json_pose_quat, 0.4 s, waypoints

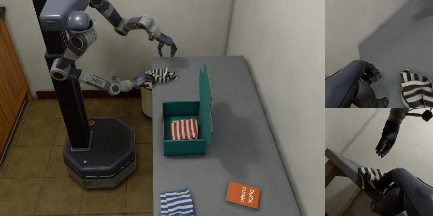R 375 -27 796, 66 33 -67, 60 30 74, 29, tips 15 26 124, 21 70 125, 4 71 126, -12 65 122, -28 68 109. L 483 74 923, 0 0 -100, -100 1 0, 46, tips 14 -16 124, 21 -77 125, 4 -78 125, -13 -78 122, -28 -80 109. Base. Camera 399 -1558 2044, 3 72 -69, 100 -4 0
{"right": {"position": [0.375, -0.027, 0.796], "rotation": [0.213, 0.479, 0.779, 0.345], "gripper": 0.029, "thumb": [0.015, 0.026, 0.124], "index": [0.021, 0.070, 0.125], "middle": [0.004, 0.071, 0.126], "ring": [-0.012, 0.065, 0.122], "little": [-0.028, 0.068, 0.109]}, "left": {"position": [0.483, 0.074, 0.923], "rotation": [0.000, -0.702, 0.712, -0.001], "gripper": 0.046, "thumb": [0.014, -0.016, 0.124], "index": [0.021, -0.077, 0.125], "middle": [0.004, -0.078, 0.125], "ring": [-0.013, -0.078, 0.122], "little": [-0.028, -0.080, 0.109]}, "base": [0.000, 0.000, 0.000]}

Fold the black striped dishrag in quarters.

{"right": {"position": [0.376, -0.025, 0.798], "rotation": [0.211, 0.479, 0.780, 0.343], "gripper": 0.014, "thumb": [0.015, 0.032, 0.124], "index": [0.021, 0.060, 0.125], "middle": [0.004, 0.062, 0.125], "ring": [-0.012, 0.058, 0.122], "little": [-0.028, 0.060, 0.109]}, "left": {"thumb": [0.015, -0.016, 0.124], "ring": [-0.013, -0.077, 0.122], "little": [-0.028, -0.079, 0.109]}}
